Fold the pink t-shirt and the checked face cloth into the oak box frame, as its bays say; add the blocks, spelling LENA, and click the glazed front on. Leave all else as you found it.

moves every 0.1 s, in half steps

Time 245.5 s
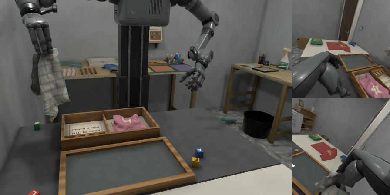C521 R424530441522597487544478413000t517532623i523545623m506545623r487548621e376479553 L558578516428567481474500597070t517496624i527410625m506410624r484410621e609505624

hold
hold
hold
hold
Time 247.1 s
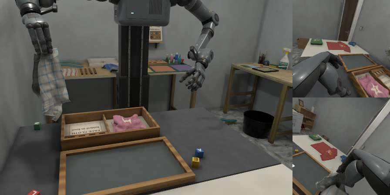C521 R424530441522597487544478413000t517532623i523545623m506545623r487548621e376479553 L558578516428567481474500597070t517496624i527410625m506410624r484410621e609505624

hold
hold
hold
hold
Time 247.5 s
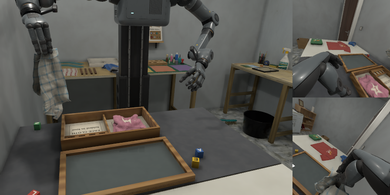C521 R424530441522597487544478413000t517532623i523545623m506545623r487548621e376479553 L558578516428567481474500597070t517496624i527410625m506410624r484410621e609505624

hold
hold
hold
hold
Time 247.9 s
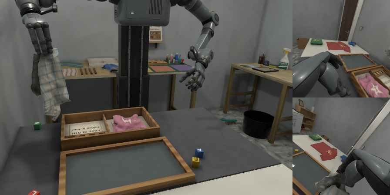C521 R424530441522597487544478413000t517532623i523545623m506545623r487548621e376479553 L558578516428567481474500597070t517496624i527410625m506410624r484410621e609505624

hold
hold
hold
hold
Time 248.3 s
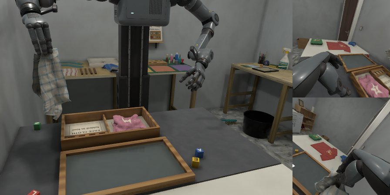C521 R424530441522597487544478413000t517532623i523545623m506545623r487548621e376479553 L558578516428567481474500597070t517496624i527410625m506410624r484410621e609505624

hold
hold
hold
hold
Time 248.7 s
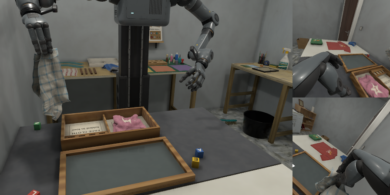C521 R424530441522597487544478413000t517532623i523545623m506545623r487548621e376479553 L558578516428567481474500597070t517496624i527410625m506410624r484410621e609505624

hold
hold
hold
hold
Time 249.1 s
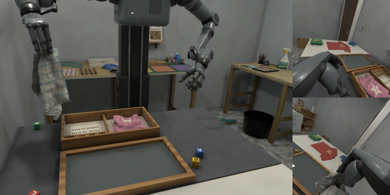C521 R424530441522597487544478413000t517532623i523545623m506545623r487548621e376479553 L558578516428567481474500597070t517496624i527410625m506410624r484410621e609505624

hold
hold
hold
hold
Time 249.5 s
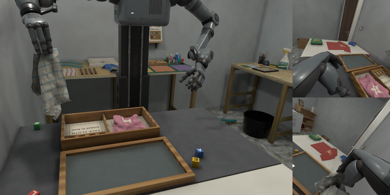C521 R424530441522597487544478413000t517532623i523545623m506545623r487548621e376479553 L558578516428567481474500597070t517496624i527410625m506410624r484410621e609505624

hold
hold
hold
hold
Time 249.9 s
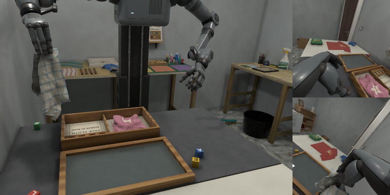C521 R424530441522597487544478413000t517532623i523545623m506545623r487548621e376479553 L558578516428567481474500597070t517496624i527410625m506410624r484410621e609505624

hold
hold
hold
hold
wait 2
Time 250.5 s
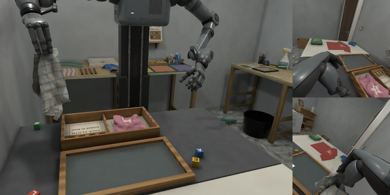C521 R424530441522597487544478413000t517532623i523545623m506545623r487548621e376479553 L558578516428567481474500597070t517496624i527410625m506410624r484410621e609505624

R513500499e500492494 L504500501499498502500t500501500m500501500r500501500
R527498499500498500500e499484487 L510502503499498504500t500495500i499506500m500505500r501506500
R541496501500496500500 L518502503498498508500t500490500i499510500r500505500
R556494500500494500500 L524504504497496510500i500504500m500505500r500505500
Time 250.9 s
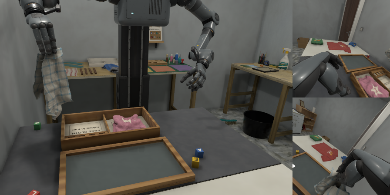C521 R429530441523596487546478414000t517532623i523545623m506545623r487548621e376476551 L559578517426564479473500596062t517493624i527415625m506414625r484415621e610504624

R566494501502492501500 L526504503497496512500t500498500i500504500m500505500r500505500
R570494502502492501500 L526504503497496512500t500498500i500502500m500505500
R571496504500492500500 L526504503497494512500m500501500
R573496507500492500500e505476464 L526504503497494512500t501489499i500506500m500502500
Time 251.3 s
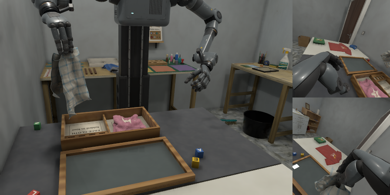C521 R444529441523597489551479416000t516532623i523545623m506545623r487548621e376473544 L565579517422557475470500595052t517488624i527419625m506419625r484419621e612501622

R571496513502492501500e508470461 L524504502495496511500t500499500i500501500
R570498516502490501500 L522502502495496511500t500494499i500505499m500504499
R571498514502488501500 L524502502497494510500t499504500i500498500m500501500
R569500514502488501500 L525504500498494508500
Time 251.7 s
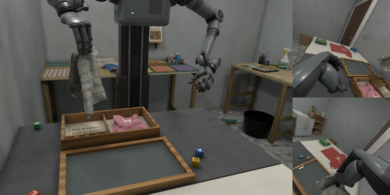C521 R459529444523597492557480420000t516532623i523545623m506545623r487548621e378467535 L570579518419550471466500594044t517482623i526423624m506421624r484419621e614500621

R560500514502488499500 L521502499496496507500t500504500
R552500514502490499500e523452461 L516502500496498507500
R548500513502492501500e520464464 L514502502498498506500
R548500513502490501500e507514473 L515502500498496506500
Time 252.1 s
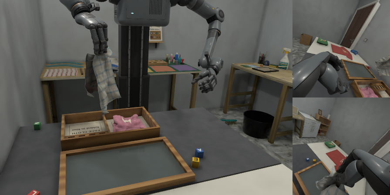C521 R470529447523597495562482424000t516532623i523545623m506545623r487548621e383458526 L574580517417546468464500593049t517486624i527420625m506420625r484419621e615499619

R554498514504490499500 L515502498496496507500
R561500518504488499500 L515502498496496507500
R567498520504486501500 L515502498496496507500
R569500520504486501500 L513504497497494510500
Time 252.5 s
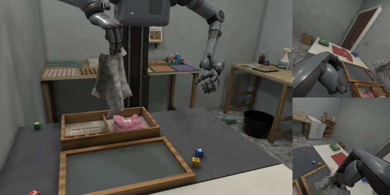C521 R484529451522597500569484429000t516533623i523545623m506545623r487548621e384473520 L577580517416540464461501592050t517486624i527420625m506420625r484419621e615500618

R571500521502486501500 L511504497497494510500
R571498523502486501500 L509502496496496509500
R568498524504486501500 L505502497496496507500
R566500526504484499500 L503502497497496505500
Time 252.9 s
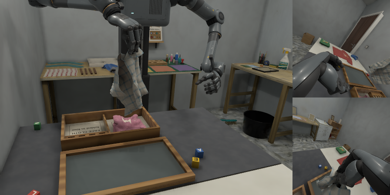C521 R499529456521598505576487437000t516533623i523545623m506545623r487548621e390486511 L579580516415533460457500591050t517486624i527420625m506420625r484419621e614503617

R563502527504484499500 L501502496497498505500
R562502531504484499500 L502502494499498504500
R564502533504482499500 L502502494499498504500
R563504535504482499500 L502500494497498505500
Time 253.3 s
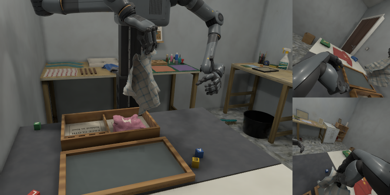C521 R512529462520597511584488446000t516533623i523545623m506545623r487548621e398494503 L580581515414530458456500590050t517486624i527420625m506420625r484419621e613504617

R560504539502484501500 L501502496497498505500
R560506541502484501500 L503502497499496504500
R557506542504482499500 L503502497499496504500
R557506544504482499500 L501502496497498505500
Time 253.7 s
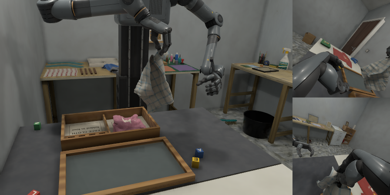C521 R524531470519597515589490456000t516533623i523545623m506545623r487548621e408500497 L580581514414527456454500589050t517486624i527420625m506420625r484419621e612506616

R556506546504484499500 L501502496497498505500
R554506545504484499500 L501502498499498504500
R549506542502486501500 L501502498499498504500
R540506535502488501500 L501500498497498503500
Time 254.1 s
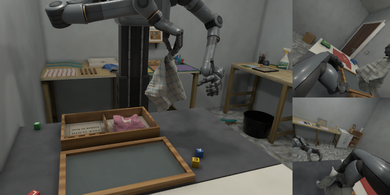C521 R537532480516597520594491468000t516533623i523545623m506545623r487548621e418504493 L580581513414523454453500588050t517486624i527420625m506420625r484419621e612508615

R528504528502490499500 L501500498497498503500
R516502517502494499500
R507500506
hold
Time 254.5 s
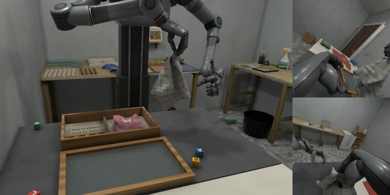C521 R541533484515596522596491473000t516533623i523545623m506545623r487548621e423505491 L580581513414521453452500588050t517486624i527420625m506420625r484419621e611509615

hold
hold
hold
hold
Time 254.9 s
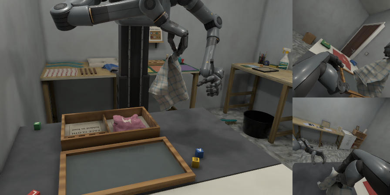C521 R541533484515596523596491472000t516533623i523545623m506545623r487548621e422505491 L580581513414521453452500588050t517486624i527420625m506420625r484419621e611509615

hold
hold
hold
hold
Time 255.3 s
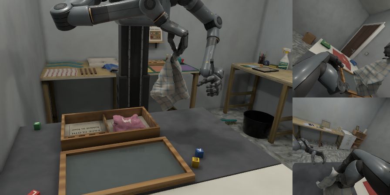C521 R541533484515596523596491472000t516533623i523545623m506545623r487548621e422505491 L580581513414521453452500588050t517486624i527420625m506420625r484419621e611509615

hold
hold
hold
hold
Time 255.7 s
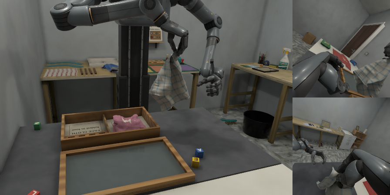C521 R541533484515596523596491472000t516533623i523545623m506545623r487548621e422505491 L580581513414521453452500588050t517486624i527420625m506420625r484419621e611509615

hold
hold
hold
hold
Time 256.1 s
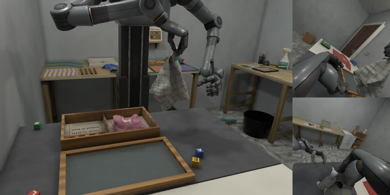C521 R541533484515596523596491472000t516533623i523545623m506545623r487548621e422505491 L580581513414521453452500588050t517486624i527420625m506420625r484419621e611509615

hold
hold
hold
hold
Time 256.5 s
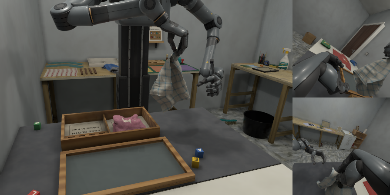C521 R541533484515596523596491472000t516533623i523545623m506545623r487548621e422505491 L580581513414521453452500588050t517486624i527420625m506420625r484419621e611509615

hold
hold
hold
hold
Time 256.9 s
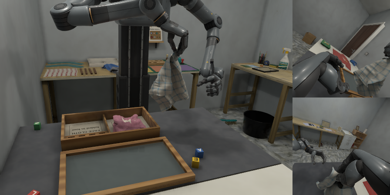C521 R541533484515596523596491472000t516533623i523545623m506545623r487548621e422505491 L580581513414521453452500588050t517486624i527420625m506420625r484419621e611509615

hold
hold
hold
hold
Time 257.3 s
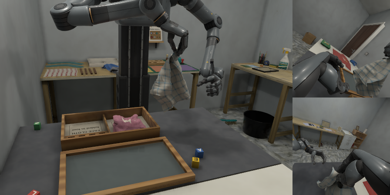C521 R541533484515596523596491472000t516533623i523545623m506545623r487548621e422505491 L580581513414521453452500588050t517486624i527420625m506420625r484419621e611509615

hold
hold
hold
hold
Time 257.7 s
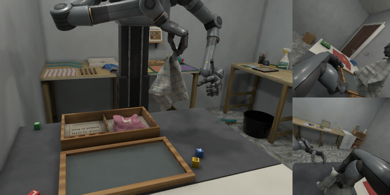C521 R541533484515596523596491472000t516533623i523545623m506545623r487548621e422505491 L580581513414521453452500588050t517486624i527420625m506420625r484419621e611509615

hold
hold
hold
hold
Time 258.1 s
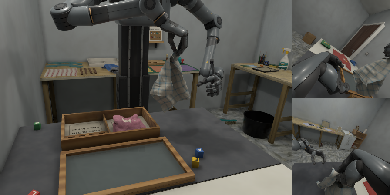C521 R541533484515596523596491472000t516533623i523545623m506545623r487548621e422505491 L580581513414521453452500588050t517486624i527420625m506420625r484419621e611509615

L493498504499494502500t500498500i500502500m500502500r500502500
L486498507497490503500t500497500m500501500r500505500
L477498510494484507500t501488499i500506499m500503499
L470498513494480509500t500496500i500503500m500503500
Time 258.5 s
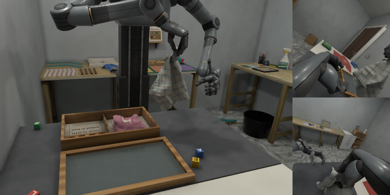C521 R542533484515596523596491472000t516533623i523545623m506545623r487548621e422505491 L578581513417517447446501584044t517483623i526423625m506422624r485423621e608511619

L463498513494476509500t500492499i500506499m500504500r500502500
L460498510491474510500t499503500i500500501m500501500
L459498506491472510500i500499500m500501500
L460498502491472510500i500498500
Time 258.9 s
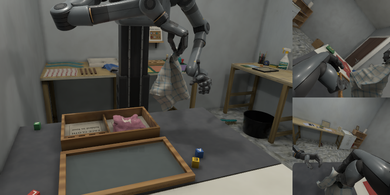C521 R541533484515596523596491472000t516533623i523545623m506545623r487548621e422505491 L570580515428508431431501572038t517480623i526425625m506425624r485425621e595518629

L461500500491472510500
L460498496489472510500
L458498493490472508500
L459498491488474507500
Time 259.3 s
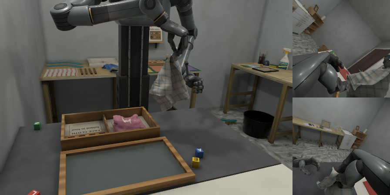C521 R541533484515596523596491472000t516533623i523545623m506545623r487548621e422505491 L562579514444498417417500556040t516481623i526425624m506425624r485425621e577526633

L459500491488476507500
L461500492490478506500
L471500492495482505500
L481500495495488503500
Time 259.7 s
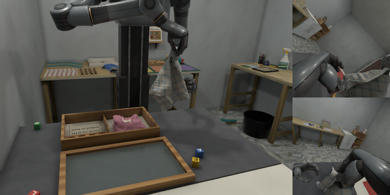C521 R541533484515596523596491472000t516533623i523545623m506545623r487548621e422505491 L554578511459489410409500542040t516482623i526425624m506425624r485425621e564531631

L488500497
hold
hold
hold
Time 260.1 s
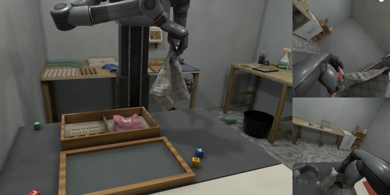C521 R541533484515596523596491472000t516533623i523545623m506545623r487548621e422505491 L553578511461488409408500539040t516482623i526425624m506425624r485425621e562532630

hold
hold
hold
L495498488
L489496479
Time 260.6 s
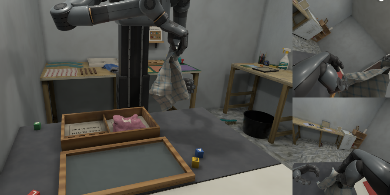C521 R541533485515596523596491472000t516533623i523545623m506545623r487548621e422505491 L552578509461488409408500540040t516482623i526425624m506425624r485425621e562533630

L485496471
L485496471
L484496473
L484496473
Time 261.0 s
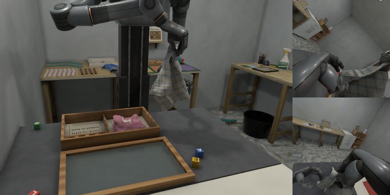C521 R541533484515596523596491472000t516533623i523545623m506545623r487548621e422505491 L549577503461488409408500539040t516482623i526425624m506425624r485425621e559535627

L484496473
L486496474
L492498483
hold
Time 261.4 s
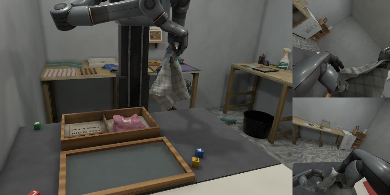C521 R541533484515596523596491472000t516533623i523545623m506545623r487548621e422505491 L546577499461488409408500540040t516482623i526425624m506425624r485425621e557537623

hold
hold
hold
hold
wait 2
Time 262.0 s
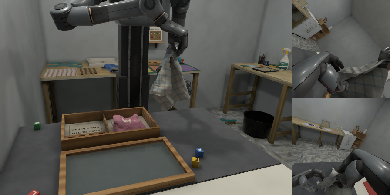C521 R541533484515596523596491472000t516533623i523545623m506545623r487548621e422505491 L546577499461488409408500540040t516482623i526425624m506425624r485425621e557537623

hold
Lt500495500i500504500m500504500r500505500
hold
Li500504500m500504500r500505500
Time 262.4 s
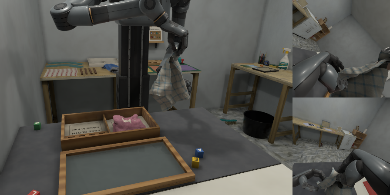C521 R541533484515596523596491472000t516533623i523545623m506545623r487548621e422505491 L546577499461488409408500540033t517478623i526428624m506429624r485429621e557537623

Lt500497500i500504500m500504500r500506500
Lt500497500i500504500m500504500r500505500
Li500504500m500504500r501506500
Lt500497500i500504500m500504500r501506500
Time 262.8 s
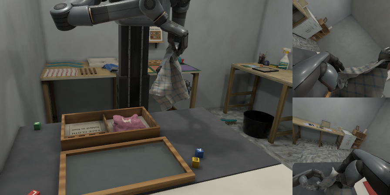C521 R541533484515596523596491472000t516533623i523545623m506545623r487548621e422505491 L546577499461488409408500540025t517475623i525433624m506433624r486436621e557537623

Lt500497500i500504500m500504500r501506500
Lt500497500i500504500m500504500r501506500
Lt500497500i500504500m500504500r501506500
Lt500496500i500504500m500504500r501506500
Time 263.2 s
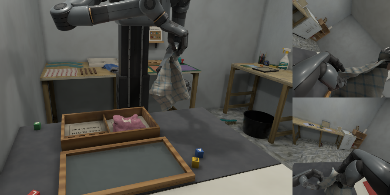C521 R541533484515596523596491472000t516533623i523545623m506545623r487548621e422505491 L546577499461488409408500540017t517471623i525438625m506438624r487443621e557537623

Lt500496500i500504500m500505500r501506500
Lt500496500i500504500m500505500
Lt500496500i500505500m500505500
Lt500496500i500505500m500505500
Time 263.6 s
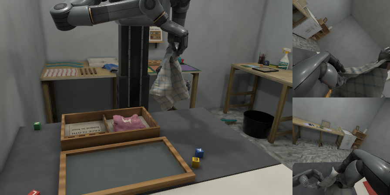C521 R541533484515596523596491472000t516533623i523545623m506545623r487548621e422505491 L546577499461488409408500540008t517467623i524442625m506443624r487448621e557537623

Lt500496500i500505500m500505500
Lt500496500i500505500m500504500
Lt500496500
Lt500496500i500504500m500503500r500502500
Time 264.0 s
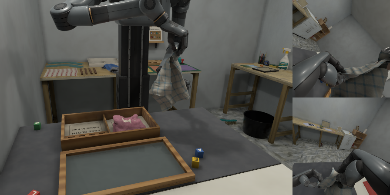C521 R541533484515596523596491472000t516533623i523545623m506545623r487548621e422505491 L546577499461488409408500540000t517463623i524447625m506448625r487448621e557537623

Lt500495500i500505499m500505500r500504500
Lt500494500
Lt500496500i500504499m500501500
Lt502486496i499509497m500504498
Lt503476490i499516493m500508495
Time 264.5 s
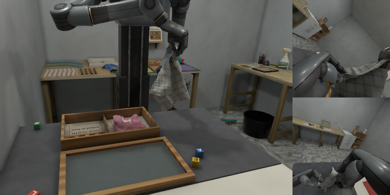C521 R541533484515596523596491472000t516533623i523545623m506545623r487548621e422505491 L546577499461488409408500540000t516463625i524448625m506450626r487452621e557537623

Lt504468485i498520491m500511494
hold
Lt505470486e470498504
Le443496506
